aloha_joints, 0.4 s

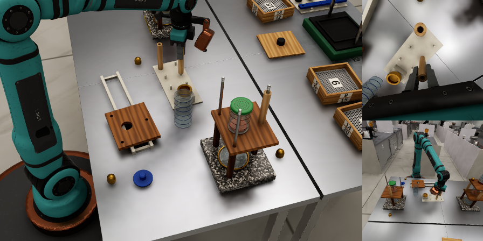R joints -6 0 114 0 66 56, 622 57 109, 0 0 -100, 77 64 0, 19. Base. Camera -37 -847 1008, 39 54 -75, 81 -59 0
[-0.101, -0.006, 1.993, 0.001, 1.151, 0.979, 0.17, 0.000, 0.000, 0.000]

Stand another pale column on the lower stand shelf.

[-0.072, -0.060, 1.859, 0.001, 1.339, 0.950, 0.08, 0.000, 0.000, 0.000]
